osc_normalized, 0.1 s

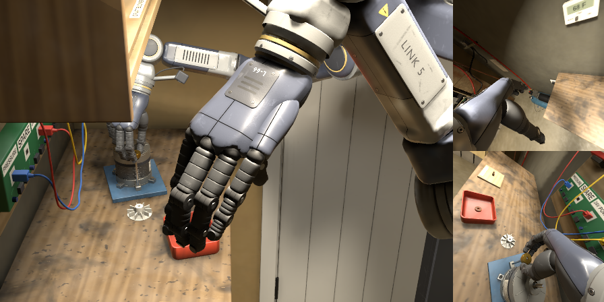R 451 -503 975, -2 0 -100, 80 60 -1, 21, tips 15 28 125, 24 65 125, 6 64 126, -10 40 66, -21 39 59. L 626 278 1353, 4 -8 -100, -93 -36 -1, 96, tips 15 12 123, 21 -106 124, 4 -106 125, -13 -107 122, -28 -104 102. Base. Camera 850 722 1678, -40 -78 -48, -89 46 0

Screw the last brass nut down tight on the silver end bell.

[0.003, 0.002, 0.000, 0.003, -0.012, 0.090, 0.68, 0.001, -0.028, 0.001, 0.000, -0.007, 0.000, 0.000, -0.009, 0.000, 0.000, 0.000, 0.000, 0.000, 0.000, 0.000, 0.003, -0.002, -0.001, 0.000, 0.000, 0.000, -1.00, 0.000, 0.000, 0.000, 0.000, 0.000, 0.000, 0.000, 0.000, 0.000, 0.000, 0.000, 0.000, 0.000, 0.000, 0.000, 0.000, 0.000, 0.000]
